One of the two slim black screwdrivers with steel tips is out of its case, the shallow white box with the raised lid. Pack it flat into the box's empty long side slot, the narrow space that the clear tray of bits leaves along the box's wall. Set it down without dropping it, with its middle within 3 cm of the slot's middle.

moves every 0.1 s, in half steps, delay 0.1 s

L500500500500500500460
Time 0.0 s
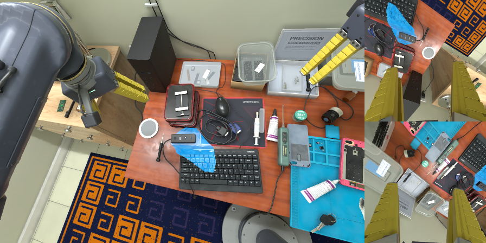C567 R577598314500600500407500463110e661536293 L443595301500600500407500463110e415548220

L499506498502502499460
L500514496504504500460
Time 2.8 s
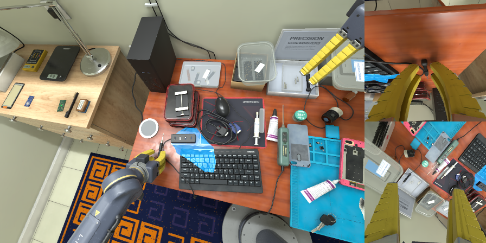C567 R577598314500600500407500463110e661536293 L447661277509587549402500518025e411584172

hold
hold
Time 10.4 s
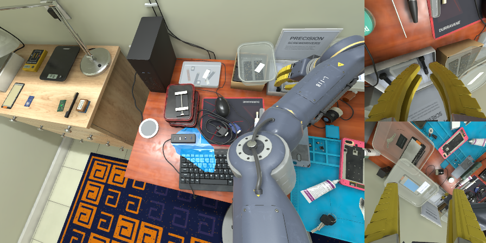C567 R629593310500600500407500463110e704534266 L572648336478590536409467526019e522586258

L503434460
L499434457500500500512
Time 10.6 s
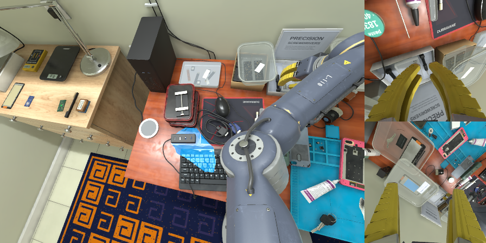C567 R629593310500600500407500463110e704534266 L572640332478590537409467526019e517586258

L496440460
L496456469498498501514
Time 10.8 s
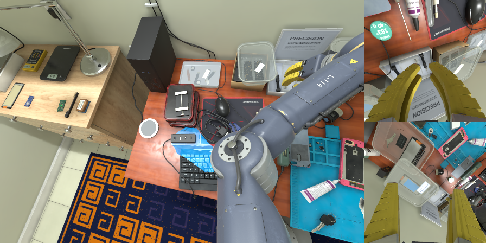C567 R629593310500600500407500463110e704534266 L572635328478590537409467526034e514587258

L496472480
L499486487
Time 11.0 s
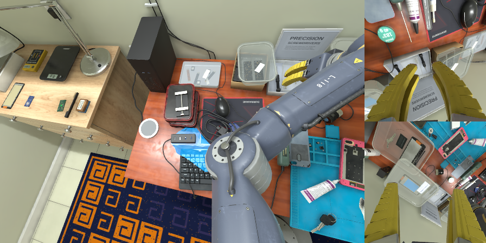C567 R629593310500600500407500463110e704534266 L572632326478590537409467526034e512587258

hold
hold
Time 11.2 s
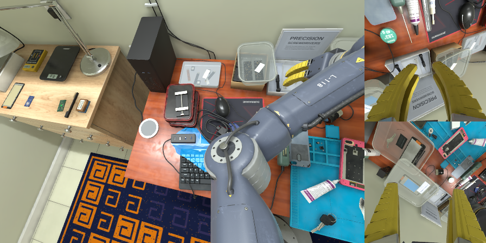C567 R629593310500600500407500463110e704534266 L572632326478590536409467526034e512587258

L500500500
hold
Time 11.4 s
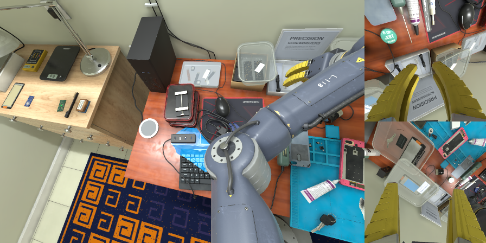C567 R629593310500600500407500463110e703534267 L572632326477590536409467526034e512587258

hold
hold
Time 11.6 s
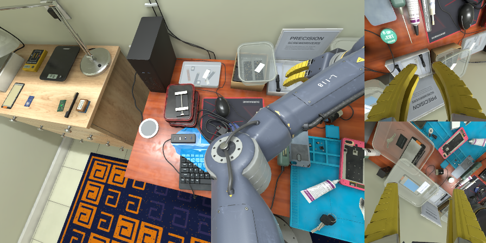C567 R629593310500600500407500463110e703534267 L572632326477590536409467526034e512587258

hold
hold
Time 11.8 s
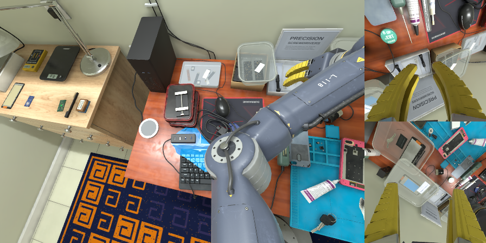C567 R629593310500600500407500463110e703534267 L572632326477590536409467526034e512587258

hold
hold
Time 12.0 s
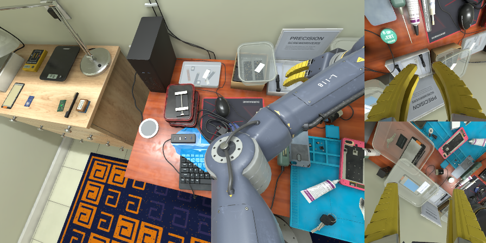C567 R629593310500600500407500463110e703534267 L572632326477590536409467526034e512587258

hold
hold
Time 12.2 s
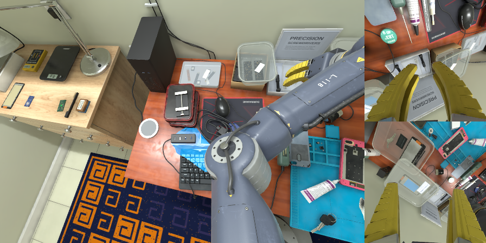C567 R629593310500600500407500463110e703534267 L572632326477590536409467526034e512587258

hold
hold
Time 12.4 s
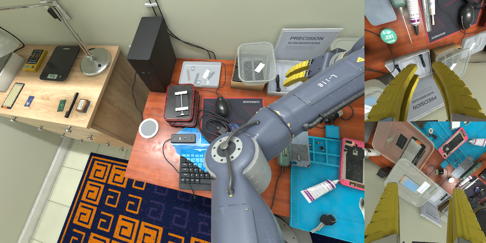C567 R629593310500600500407500463110e703534267 L572632326477590536409467526034e512587258

hold
hold
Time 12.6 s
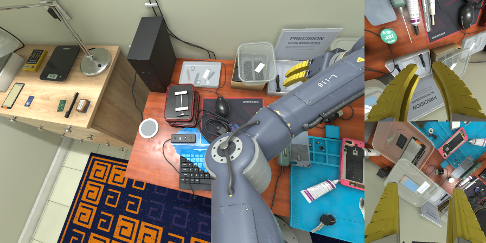C567 R629593310500600500407500463110e703534267 L572632326477590536409467526034e512587258

done
